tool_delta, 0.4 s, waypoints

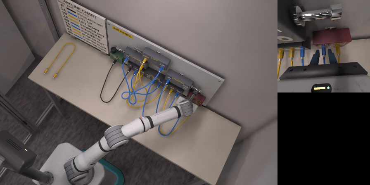R 348 1556 598, 27 83 49, 86 1 -50, 28. Base. Camera 2536, 4 92 39, 100 -4 0

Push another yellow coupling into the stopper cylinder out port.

R485432364516502475500 B500500500
